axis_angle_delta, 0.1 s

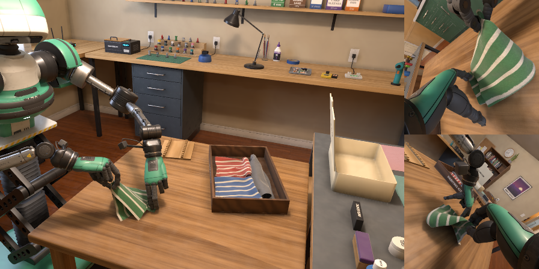R 520 -73 845, 38 13 -91, 70 60 38, 2, tips 18 45 122, 21 67 125, 6 55 125, -10 43 56, -22 42 51. L 606 50 762, 6 20 -98, -49 86 15, 96, tips 15 12 123, 24 -107 124, 6 -106 125, -10 -40 66, -21 -39 60. Base. Camera 1109 -728 1425, -36 84 -42, 91 41 4

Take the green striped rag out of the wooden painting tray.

right position: 0.2 0.1 1.6; rotation: -0.64 0.18 -0.74 2.7; gripper: 0.0; thumb: -0.2 0.7 -0.3; index: 0.0 0.0 0.0; middle: -0.1 -0.5 -0.3; ring: 0.0 -0.1 0.0; little: 0.0 0.0 0.0
left position: 0.0 0.1 -0.2; rotation: 0.86 0.50 -0.03 0.5; thumb: 0.0 0.0 0.1; index: 0.0 0.2 0.1; middle: 0.0 0.0 0.0; ring: 0.0 0.0 0.0; little: 0.0 0.0 0.0
base: 0.0 0.0 0.0
